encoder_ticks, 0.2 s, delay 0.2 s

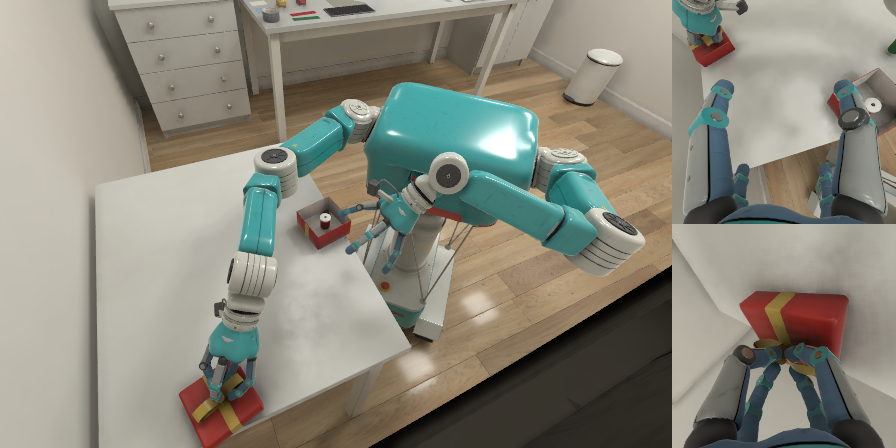R joints 101 42 -67 46 -112 59 114, 814 -262 791, 68 0 -73, -7 99 -7, 16, tips 0 -12 122, 11 0 122, 0 18 123, -15 0 123. L joints 116 31 -63 100 -102 70 -11, 476 -119 876, 39 -53 -75, -42 -83 37, 126, tips 0 73 123, 73 0 123, 0 -73 123, -73 0 123. Torso joints 159. Camera 903 -53 1432, -62 -19 -77, -35 94 5
3199,2526,1282,2568,778,2714,3347,16,0,-12,122,11,0,122,0,18,123,-15,0,123,3367,2401,1329,3182,885,2839,1928,126,0,73,123,73,0,123,0,-73,123,-73,0,123,159

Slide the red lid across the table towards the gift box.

3159,2666,1277,2857,736,2768,3503,0,0,-7,120,4,0,118,0,9,119,-5,0,118,3329,2430,1337,3245,819,2753,1844,126,0,73,123,73,0,123,0,-73,123,-73,0,123,159
